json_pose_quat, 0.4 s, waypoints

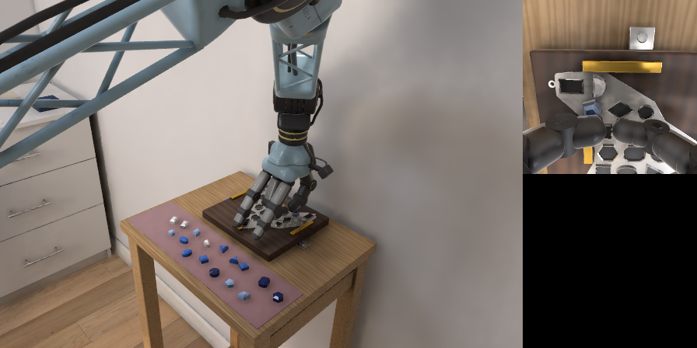R 835 25 919, 0 -1 -100, -99 17 -1, 5, tips 0 -16 158, 30 121 160, 0 12 160, -30 121 160. Camera 155 -405 1449, 70 53 -48, 61 -79 3
{"arm": {"position": [0.835, 0.025, 0.919], "rotation": [0.000, -0.645, 0.764, -0.003], "gripper": 0.005, "thumb": [0.000, -0.016, 0.158], "index": [0.030, 0.121, 0.160], "middle": [0.000, 0.012, 0.160], "ring": [-0.030, 0.121, 0.160]}}

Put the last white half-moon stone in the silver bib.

{"arm": {"position": [0.735, 0.076, 0.921], "rotation": [-0.002, -0.561, 0.828, -0.002], "gripper": 0.012, "thumb": [0.000, -0.019, 0.158], "index": [0.030, 0.126, 0.156], "middle": [0.000, 0.017, 0.160], "ring": [-0.030, 0.124, 0.157]}}
